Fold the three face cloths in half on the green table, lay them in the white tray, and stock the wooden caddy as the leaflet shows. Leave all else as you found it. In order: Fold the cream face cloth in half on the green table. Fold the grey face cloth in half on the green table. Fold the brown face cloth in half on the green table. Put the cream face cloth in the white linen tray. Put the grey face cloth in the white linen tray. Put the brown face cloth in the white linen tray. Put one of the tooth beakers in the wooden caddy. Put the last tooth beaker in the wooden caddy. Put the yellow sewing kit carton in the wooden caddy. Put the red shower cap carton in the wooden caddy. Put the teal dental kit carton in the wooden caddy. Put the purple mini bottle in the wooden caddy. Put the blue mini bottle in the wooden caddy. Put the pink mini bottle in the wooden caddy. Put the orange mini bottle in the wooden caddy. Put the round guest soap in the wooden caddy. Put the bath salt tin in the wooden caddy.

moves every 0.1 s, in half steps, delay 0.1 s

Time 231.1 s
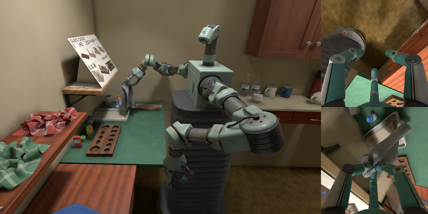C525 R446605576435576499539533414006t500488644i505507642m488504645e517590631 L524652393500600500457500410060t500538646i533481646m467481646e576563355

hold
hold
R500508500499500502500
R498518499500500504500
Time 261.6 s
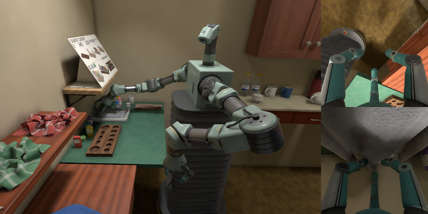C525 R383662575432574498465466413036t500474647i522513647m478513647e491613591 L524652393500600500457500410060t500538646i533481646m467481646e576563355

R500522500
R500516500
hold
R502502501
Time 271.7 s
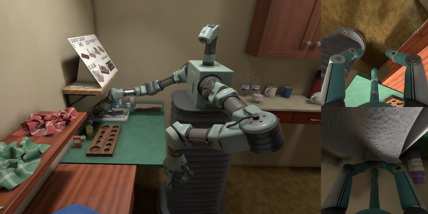C525 R382665562431573499465466413013t500485647i513507647m488507647e490616583 L524652393500600500457500410060t500538646i533481646m467481646e576563355

R520472505i500500499
R514478503i498499500
R510486503i498499500
hold
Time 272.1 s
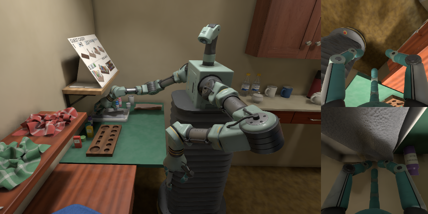C525 R385660563431573499465466413014t500485647i514508647m488507647e492616588 L524652393500600500457500410060t500538646i533481646m467481646e576563355

hold
hold
R505498507
R507500513
R512504521
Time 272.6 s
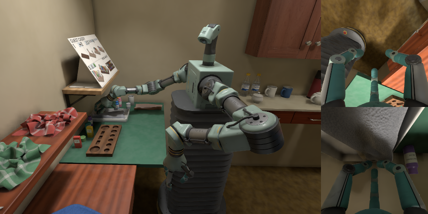C525 R386660564432573499465466413013t500485647i513507647m488507647e493617589 L524652392500600500457500410060t500538646i533481646m467481646e576563355

R515506528498500499500
R519510534
R519510534
R518514531
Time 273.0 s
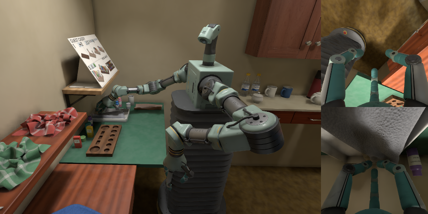C525 R388661568432573499465466413013t500485647i513507647m488507647e494617591 L524652393500600500457500410060t500538646i533481646m467481646e576563355

R513516527
R512524520
R509528513
R506526510500502500500
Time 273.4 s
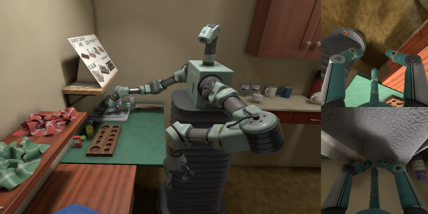C525 R390665572432573499465466413013t500485647i513507647m488507647e497619595 L524652393500600500457500410060t500538646i533481646m467481646e576563355

R503520508
R503512508
R504506511
R504500515
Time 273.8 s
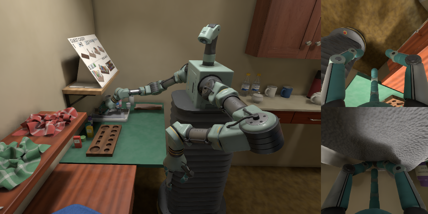C525 R390668573432573499464465413013t500485647i512508647m488507647e498620594 L524652392500600500457500410060t500538646i533481646m467481646e576563355

R504500520
R504498524i500499499
R504498524
R504498524
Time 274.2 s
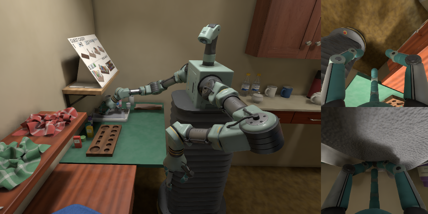C525 R390668576432573499464466413013t500485647i512508647m488507647e498619595 L524652392500600500457500410060t500538646i533481646m467481646e576563355

R504498522i501499500
R504498524
R504498524i501498500
R504498524
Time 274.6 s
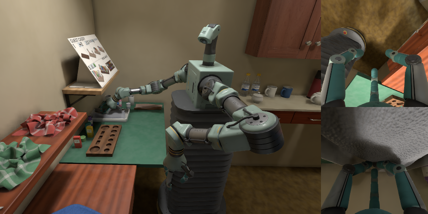C525 R391669580432573499464466413013t500485647i512508646m488507647e499618598 L524652393500600500457500410060t500538646i533481646m467481646e576563355

R503498521
R504498520
R504496515i501499501
R504488511
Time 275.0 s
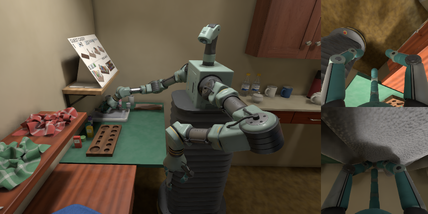C525 R391668583432573499464466413013t500485647i512507646m488507647e500618599 L524652393500600500457500410060t500538646i533481646m467481646e576563355

R506478505
R513464500
R521454497
R532452494i499501500
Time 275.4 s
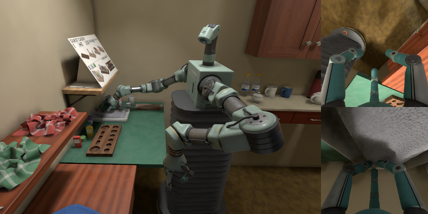C525 R392664584432573499464466413013t500485647i514506647m488507647e501617602 L524652393500600500457500410060t500538646i533481646m467481646e576563355

R539454488e519488534
R545456487
R546460485
R540466487
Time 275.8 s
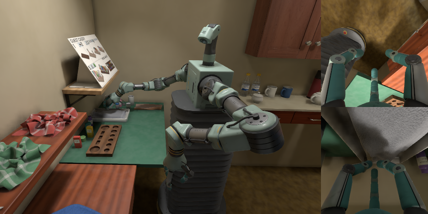C525 R399657582432573499464466413013t500485647i513507647m488507647e505615608 L524652393500600500457500410060t500538646i533481646m467481646e576563355

R530474490
R519482494
hold
hold
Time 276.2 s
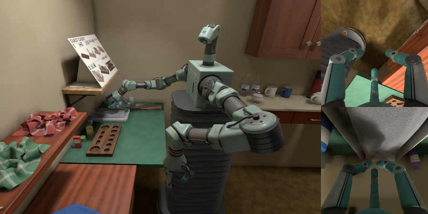C525 R403654580432573499464466413013t500485647i513507647m488507647e507615610 L524652393500600500457500410060t500538646i533481646m467481646e576563355

hold
R520492501502496496500t500497500i503502500m497502500
R542486501505494494500t500488500i510506500m489506500
R574478504509490487500t500480500i517510500m483510500
R596474506512488481500t500482500i517509500m483510500
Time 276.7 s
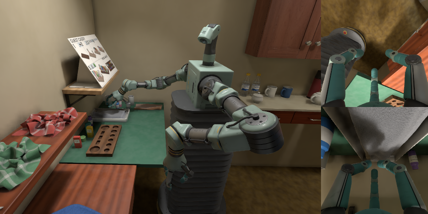C525 R407652580434575499465468412026t500478647i518510647m482510647e509613614 L524652393500600500457500410060t500538646i533481646m467481646e576563355

R602474515515484474500
R595478525520484470500
R585482536522484466500
R580486540522484464500
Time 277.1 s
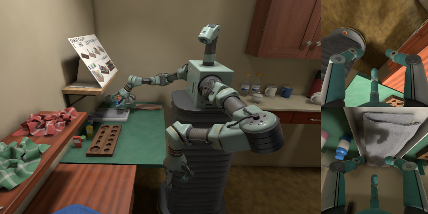C525 R423649583445583501469481407057t500464647i532518647m468518647e514606622 L524652393500600500457500410060t500538646i533481646m467481646e576563355

R577488543525484463500
R577490543526484462500
R576490545526484462500
R576492549525484463500
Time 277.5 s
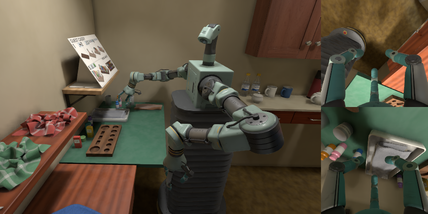C525 R437648590463592510476501403058t500464647i532518647m468519647e515599626 L524652393500600500457500410060t500538646i533481646m467481646e576563355

R574500562525484463500
R572510574526486466500
R570516587528488467500
R570522593530488468500
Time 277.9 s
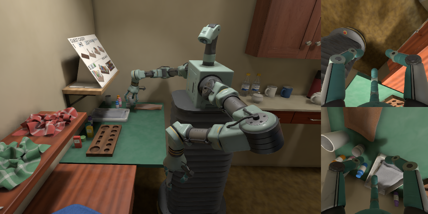C525 R450648601481596522487520403058t500464647i532518647m468519647e518594630 L524652393500600500457500410060t500538646i533481646m467481646e576563355

R566526596528488467500
R559532592526488471500
R543550584518492478500
R525568571511494488500
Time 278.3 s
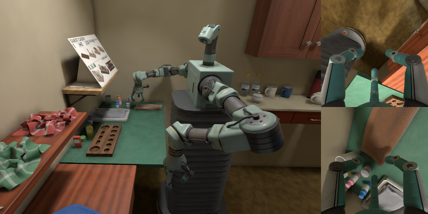C525 R460652615495594535498534406058t500464647i532518647m468519647e522592633 L524652393500600500457500410060t500538646i533481646m467481646e576563355

R509574549
R501566530
R499550511
R498532504
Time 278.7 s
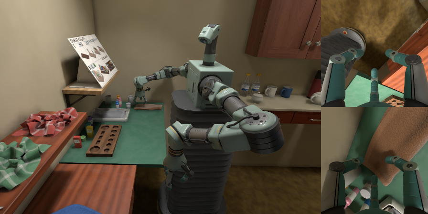C525 R462665626500592539502539408058t500464647i532518647m468519647e525597633 L524652393500600500457500410060t500538646i533481646m467481646e576563355

R501516498
hold
hold
R502498501
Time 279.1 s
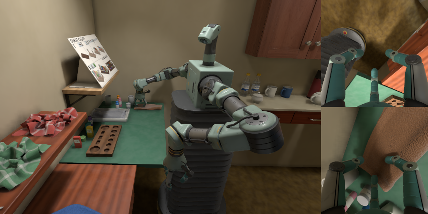C525 R462669625500592539502539408058t500464647i532518647m468519647e524598632 L524652393500600500457500410060t500538646i533481646m467481646e576563355

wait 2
R502500501
R502504501
R503506499
R503508499
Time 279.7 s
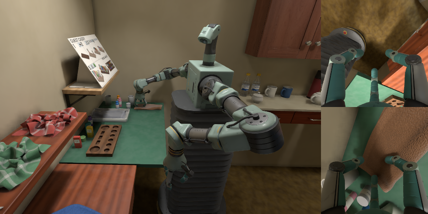C525 R462669626499592539502539408058t500464647i532518647m468519647e525598632 L524652393500600500457500410060t500538646i533481646m467481646e576563355

R503508499
R502508501
R500508500
R500506500
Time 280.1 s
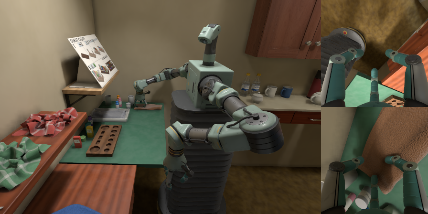C525 R462671626499592539502539408058t500464647i532518647m468518647e524599632 L524652393500600500457500410060t500538646i533481646m467481646e576563355

R502508501
R502506501i499501499
Ri499502499
hold
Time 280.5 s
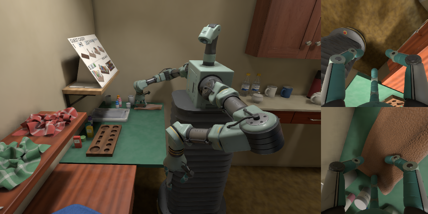C525 R462671625499592539502539408057t500464647i532517646m468517646e524599632 L524652392500600500457500410060t500538646i533481646m467481646e576563355

Rm500502501
Rt500502500i497501501m501501501
R502506501t500505499i496499500m504499500
R503506499t500503500i497500501m503499501
Rt500503499i496500499m504499499
R504506500t500507498i490497498m510496498
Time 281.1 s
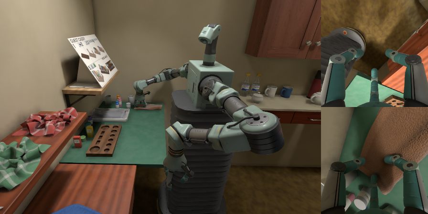C525 R462672625499592539502539408053t500467647i532516646m469516646e524600631 L524652392500600500457500410060t500538646i533481646m467481646e576563355

R504506500t500502500i495500500m504499500
R503504499t500502501i496500501m504500501
R503504499i497500501m502501501
R503504499t500503499i495499499m505499499
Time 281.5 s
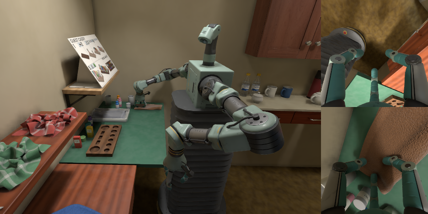C525 R462672625499592539502539408045t500470647i528514646m473514646e524600631 L524652393500600500457500410060t500538646i533481646m467481646e576563355

R504506497t500503500i497501500m503500500
Rt500504499i495500499m505500499
Rt500510497i487495496m514495496
R504504497t500504501i496501501m504501501
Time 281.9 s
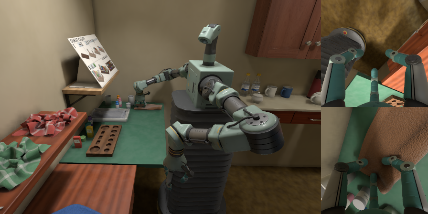C525 R462672624499592539502539408036t500476645i525512645m475511645e524600631 L524652393500600500457500410060t500538646i533481646m467481646e576563355

Ri497501501m503501501
R504502497t500500502i499501502m501501502
R502504496i498500501m502500501
Rt500504500i497500501m503500501
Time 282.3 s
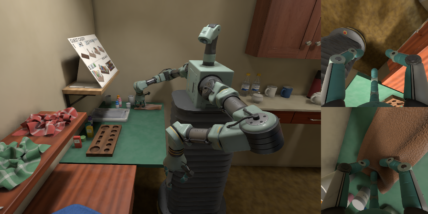C525 R462672624499592539502539408029t500478647i520510646m480510646e524600631 L524652393500600500457500410060t500538646i533481646m467481646e576563355

R502506496i497500501m504500501
Rt500504500i496501501m504501501
R504506497i495500501m505500501
Rt500504500i494500500m506500500
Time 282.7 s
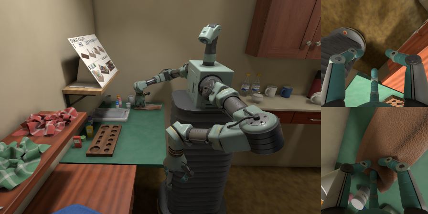C525 R462673623499592539502539408024t500483647i520508647m481507647e524600631 L524652392500600500457500410060t500538646i533481646m467481646e576563355

Ri493500500m507500500
Rt500507497i489498496m511498496
Rt500514493i479493490m521493490
Rt500517491i477491486m523491486
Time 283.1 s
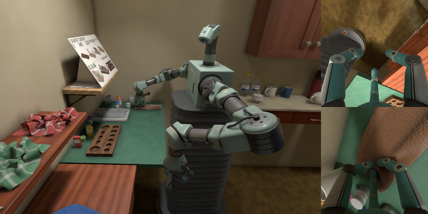C525 R462673623499592539502539408007t500490644i512504645m489504645e524601631 L524652392500600500457500410060t500538646i533481646m467481646e576563355

Rt500512494i483493490m518493490
R502502501m516493490
R504504502t500509495i486494492m515493491
Ri487495493
Rt500508496i488495494m514494492
R504504502
R502506501i489496494m513494493
Rt500510495i486494492m516493491
